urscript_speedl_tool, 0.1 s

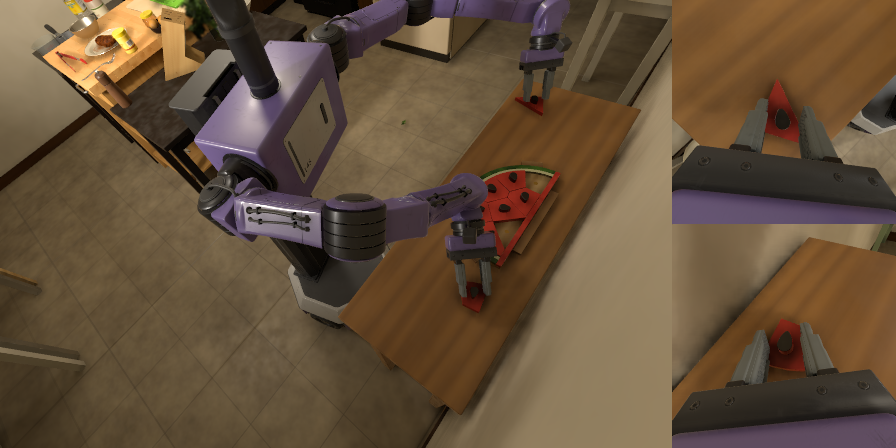R 152 742 241, 1 57 -82, -100 0 -1, 39. L 433 736 800, -3 87 -50, -100 0 6, 39. Base. Camera 773, -18 84 51, 98 21 0

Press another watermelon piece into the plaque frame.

speedl(in_tool([0.000, 0.000, 0.000, 0.00, 0.00, 0.00]), a=5) # right
rq_move(149) # right
speedl(in_tool([0.006, -0.002, 0.003, 0.00, 0.00, 0.00]), a=5) # left
rq_move(149) # left
set_base([0.000, 0.000, 0.00])
